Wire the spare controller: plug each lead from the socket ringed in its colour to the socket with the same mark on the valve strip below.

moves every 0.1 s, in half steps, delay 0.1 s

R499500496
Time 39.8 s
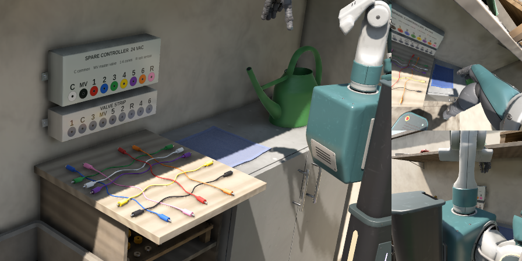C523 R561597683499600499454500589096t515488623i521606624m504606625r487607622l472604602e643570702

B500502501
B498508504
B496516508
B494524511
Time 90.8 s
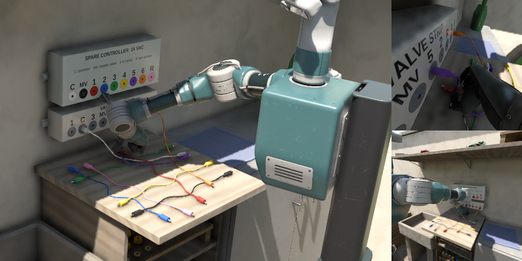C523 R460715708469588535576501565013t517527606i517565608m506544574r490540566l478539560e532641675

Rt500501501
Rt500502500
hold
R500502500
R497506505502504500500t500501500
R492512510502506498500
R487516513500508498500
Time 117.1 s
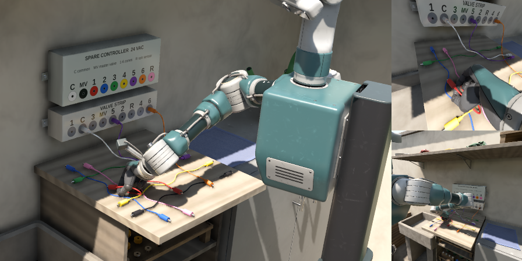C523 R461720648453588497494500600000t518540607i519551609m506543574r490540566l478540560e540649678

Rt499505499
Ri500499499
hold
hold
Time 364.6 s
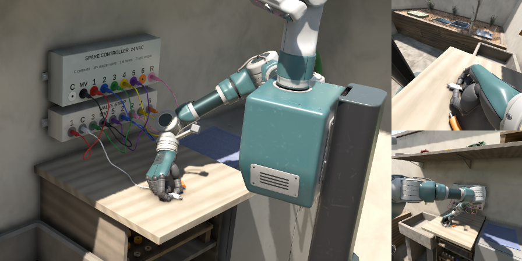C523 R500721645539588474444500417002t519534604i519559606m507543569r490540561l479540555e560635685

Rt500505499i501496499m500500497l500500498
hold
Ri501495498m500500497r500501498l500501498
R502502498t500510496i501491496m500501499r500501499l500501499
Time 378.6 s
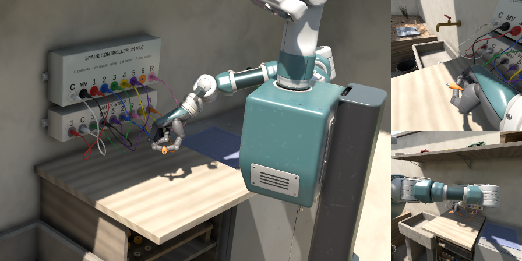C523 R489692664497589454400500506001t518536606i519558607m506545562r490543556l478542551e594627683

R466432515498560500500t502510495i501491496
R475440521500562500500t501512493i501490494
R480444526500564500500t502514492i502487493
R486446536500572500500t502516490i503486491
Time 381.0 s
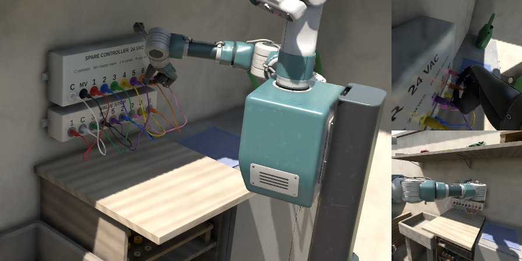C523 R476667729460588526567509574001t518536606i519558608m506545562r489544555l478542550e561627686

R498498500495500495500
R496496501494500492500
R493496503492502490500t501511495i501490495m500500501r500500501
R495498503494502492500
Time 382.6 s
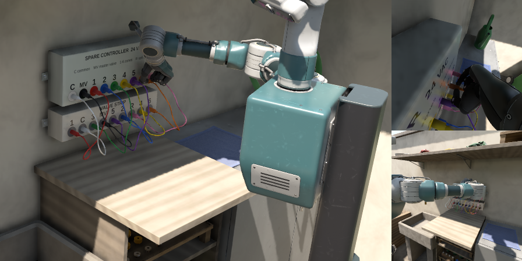C523 R474667731462589526569508572001t517536606i518558608m506545563r490543556l478542551e556627685

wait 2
R493500505
R490500506
R490500508
R488500508
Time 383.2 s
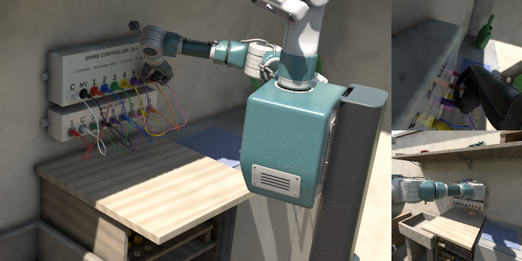C523 R473667731462589526569508572000t516536606i518558608m506545563r490543556l478542551e556628685

hold
hold
hold
R492502506t503513493i503488493
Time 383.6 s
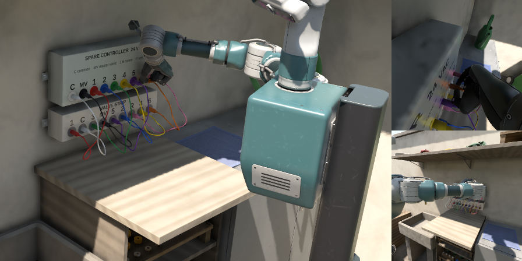C523 R473666731462589526569508572000t516536606i518558608m506545563r490543556l478542551e555628685

R495502503t500502499i500498499
R496500501t500499500i499501500
R501502496500498498500t500498500i497501500
R508500490505498497500t501497501i499502500
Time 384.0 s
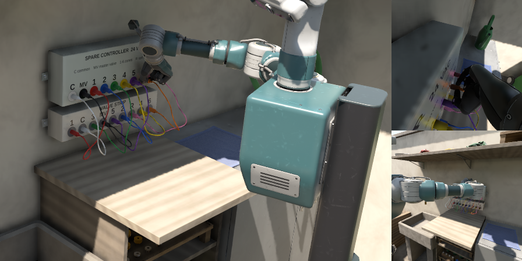C523 R473666732462588526568508573002t515536606i519559608m506545563r490543556l478542551e555627685

R514498483511498496500t501496502i499503500
R517500481511498496500t500496500i499505499
R514502483509496496500t502503500i501497500m500498511r501497510l501497509
Ri501495500
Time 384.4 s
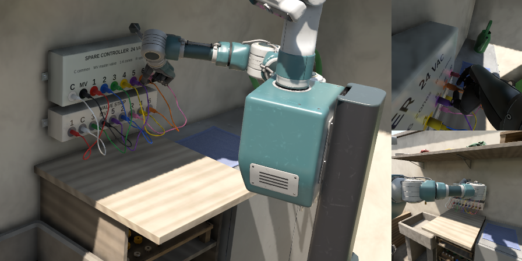C523 R475666730464588532567501574007t516532606i518563608m506545563r490543556l478542551e558628685

R501500494t501504500
Rt500502500i500495500
R498498498i500495500
Rt500501500i501495500
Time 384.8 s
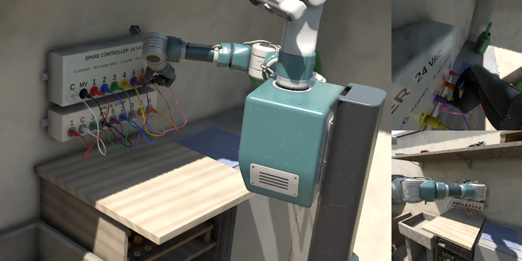C523 R476667729464588532566500575000t518537607i519556608m506543574r491540566l479539559e559628685

Rt500502500i501495500
R496498499t500501498i500497498
R493498503t500503497i500496496m500500499r500500498l500500499
R489498504t500506497i501493496m500500498r499500497l500500498
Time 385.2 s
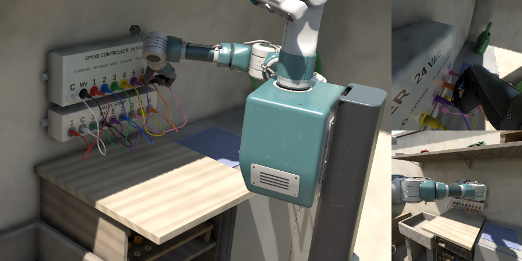C523 R476667729464588532567500575000t517537606i519554608m507543574r491540566l479539559e559628685

R487498505m500500497l500500497
R484498507t501507497m500500497r500500498
R482496506i502492496m500500497r500501498l501501498
R483498504t501508496i502491495r500501498
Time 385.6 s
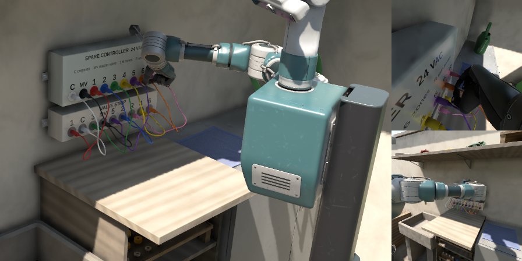C523 R475667730465588533567500574000t517537606i519554608m507543570r490540563l478539557e558628685

R483498502
R481502504t501509495i501489494m500501498r500500499l500500499
R482502506
R482502506t501510495r500501498l500500499
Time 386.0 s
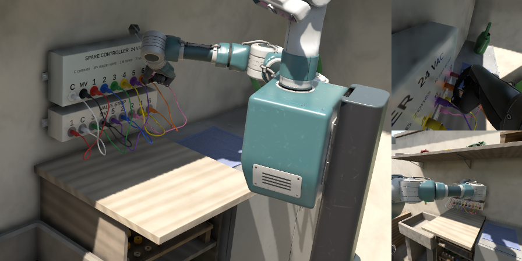C523 R475666730465588533567499574000t518537606i519554608m507544568r490541561l479540555e557628685

R482502506t501511494i502488493m500500499l500500499
hold
Rt502512494i503487493m500500499r500500499l500500499
hold
Rt502513493i503486492m500500499r500500499
hold
Rt502514492i503485491m500500499r500501499l501501499
R481502504m500500499l500501499
R483502504t502509495i502490494m500500501r500500501l500500501
R485502503t501500499i500501498m500499505r500500503l501499504
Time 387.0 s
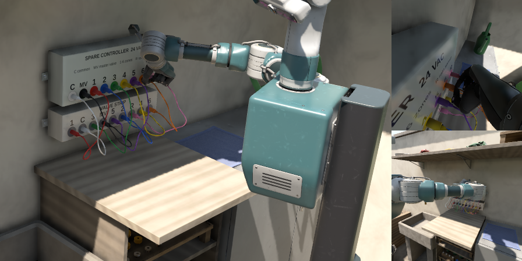C523 R475666730465588533567499574000t517537606i519554608m507544565r490543558l478541553e556628685

R487502501t500493500i498509499m500500506r500498506l501497504
R490500500500500500500t500491501i498510500m499500506r500499503l500499505
R496498499t500490503i498510502m500500502r500500502
R501500494t501491503m500500502r500500502l500500502
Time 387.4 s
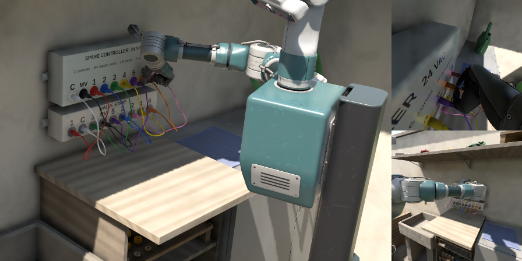C523 R474666731464587533567500574004t517534605i518562607m506544572r490541563l478539558e557628685

R510498484t501492502i500501500m500500502e510494502
R514492474t500492502r500500502e514490503
R510484463i500499500r500499501
R500478453t499500500i500498500r500499501
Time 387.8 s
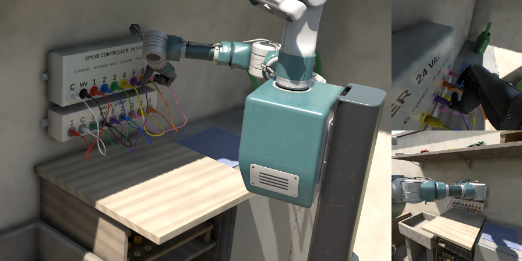C523 R476666728464588532567500574014t518526607i518565608m506544574r490541565l478539559e559627686

R475478437t499505499i500497500
R452482423t500506499
R433488415t500502499
R428492412t501502499i501497499m500500498r500500499l500500499e419498478
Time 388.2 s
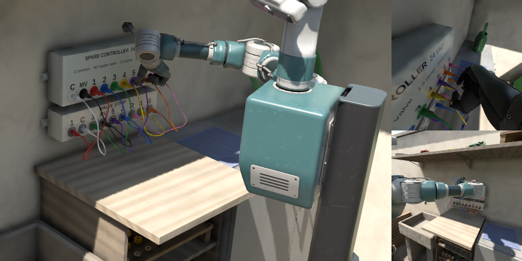C523 R470662714464588533567500574008t517530607i518563608m506544574r490540566l478539559e554627685

R431494417t500502500i500499500m500500501r499500500l501500500e421498476
R440498429t500501499i500498499m500500501e430502474
R455506455t500501500i500501500r500500501l500500501e448510478
R466508478e469502485
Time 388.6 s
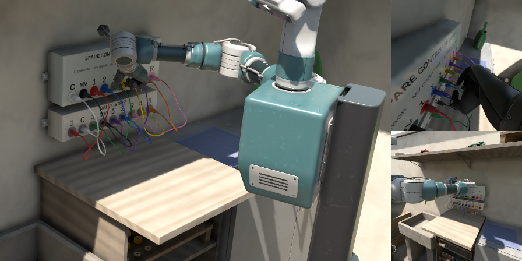C523 R455661698465588533567499574006t518532606i518561607m506543574r490540566l479539559e537627680

R483512494i500501501
R492506500
hold
R500500498
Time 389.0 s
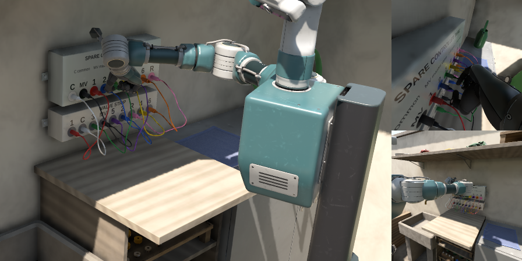C523 R451663697465588532567500574006t518532606i518562608m506544574r490540566l478539560e533627677

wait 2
R500500498t500498501i500502500
R498502500
R498504500t500498500
R498504500
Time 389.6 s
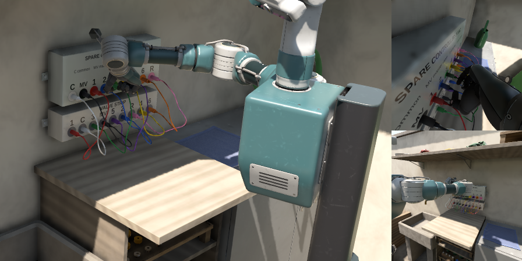C523 R451664698465588532567500574008t518531607i518564608m506544574r490540566l478539560e532627677

R496506501502498502500
R491508502
R491510504
R493508503t500503500i500497500
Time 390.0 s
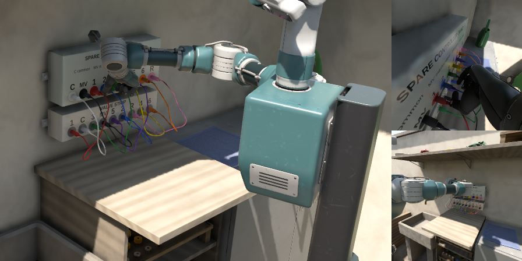C523 R449666699463587533566500575009t518530606i518564608m506544574r490540566l478539560e532628677

R496504501t500505500i500495500
R498502500i500495500
Ri501495500
Ri501495500
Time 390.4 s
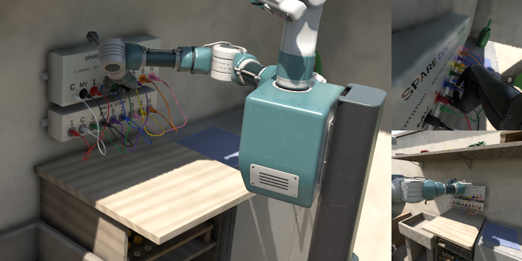C523 R448667699463587532566500575004t517533607i518559608m506544574r490540566l478539560e531629676

Rt501503500i501495500
R500500502t501503500i500500499
Rt501504499
R496500499t500504500
